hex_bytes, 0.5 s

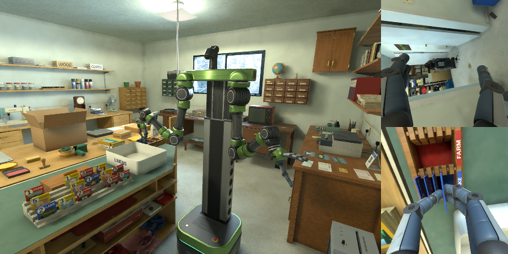R -415 484 1727, 11 99 1, 81 -8 -59, 0, tips 0 -9 145, 12 6 146, -12 7 146. L 488 391 840, 32 31 -89, -10 95 29, 126, tips 0 75 145, 12 -74 147, -12 -74 147. Base. Camera 587, 0 22 98, 100 -1 0

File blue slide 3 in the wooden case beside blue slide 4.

7A380189385393E828FFF800800800800800800800800800800800800800800800000800800800800800800800800800800800800
